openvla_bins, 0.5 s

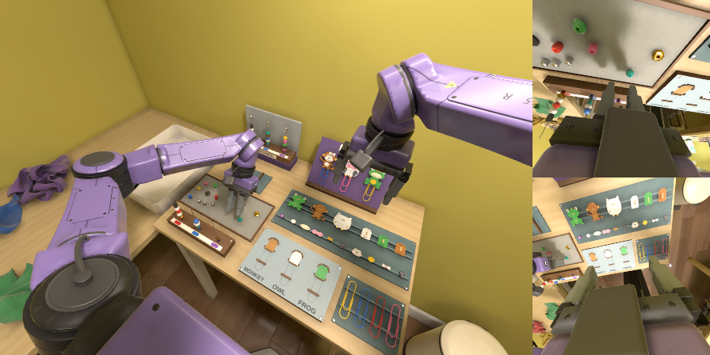R 198 18 481, 0 68 74, 85 39 -36, 94. L -97 97 729, -22 88 42, 86 38 -35, 25. Base. Camera 653, 0 -68 -74

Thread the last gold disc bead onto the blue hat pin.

128 128 128 128 128 128 255 165 130 140 128 128 128 68 128 128 128
